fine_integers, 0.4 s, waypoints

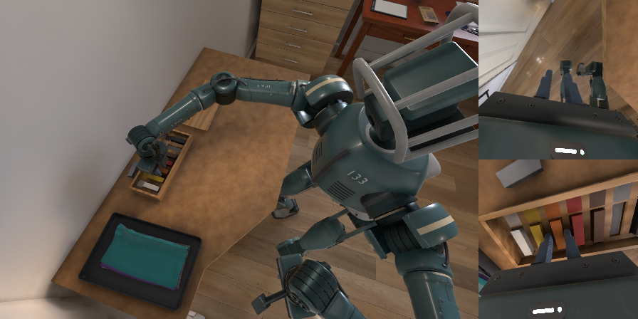R 614 -265 31, 0 0 -100, -61 -79 0, 23. L 360 222 181, 0 0 -100, -18 -98 0, 24. Base. Camera 491 174 808, -20 -44 -88, -94 33 5
61388,-26507,3107,29669,-10186,-3,2342,36010,22243,18143,-31286,2769,42,2437,0,0,0

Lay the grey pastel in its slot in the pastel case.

61620,-26528,6476,29611,-10027,107,4242,36010,22242,18142,-31286,2770,42,2437,18,16,0
